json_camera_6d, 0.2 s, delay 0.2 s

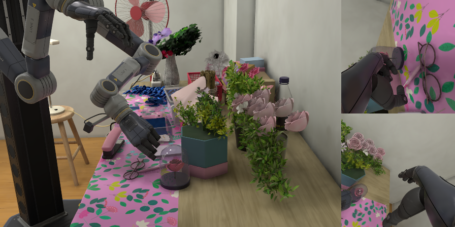R -157 -164 1001, 28 96 9, 92 -24 -32, 96, tips 15 -12 123, 21 106 124, 4 106 125, -13 107 122, -28 104 102. L -53 125 1165, 57 68 46, -36 -30 89, 16, tips 17 -25 107, 17 -68 108, 6 -43 74, -10 -40 66, -22 -39 59. Camera 547, -4 -94 -33
{"right": {"position": [-0.157, -0.164, 1.001], "rotation": [0.284, -0.171, 0.944, 0.917, -0.239, -0.319], "gripper": 0.096, "thumb": [0.015, -0.012, 0.123], "index": [0.021, 0.106, 0.124], "middle": [0.004, 0.106, 0.125], "ring": [-0.013, 0.107, 0.122], "little": [-0.028, 0.104, 0.102]}, "left": {"position": [-0.053, 0.125, 1.165], "rotation": [-0.743, 0.665, -0.074, -0.356, -0.299, 0.885], "gripper": 0.016, "thumb": [0.017, -0.025, 0.107], "index": [0.017, -0.068, 0.108], "middle": [0.006, -0.043, 0.074], "ring": [-0.010, -0.040, 0.066], "little": [-0.022, -0.039, 0.059]}}

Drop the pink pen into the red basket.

{"right": {"position": [-0.157, -0.164, 1.001], "rotation": [0.284, -0.170, 0.944, 0.917, -0.239, -0.319], "gripper": 0.096, "thumb": [0.015, -0.012, 0.123], "index": [0.021, 0.106, 0.124], "middle": [0.004, 0.106, 0.125], "ring": [-0.013, 0.107, 0.122], "little": [-0.028, 0.104, 0.102]}, "left": {"position": [-0.050, 0.135, 1.167], "rotation": [-0.743, 0.665, -0.074, -0.357, -0.300, 0.885], "gripper": 0.016, "thumb": [0.018, -0.025, 0.107], "index": [0.017, -0.069, 0.108], "middle": [0.006, -0.044, 0.074], "ring": [-0.010, -0.040, 0.066], "little": [-0.021, -0.039, 0.059]}}
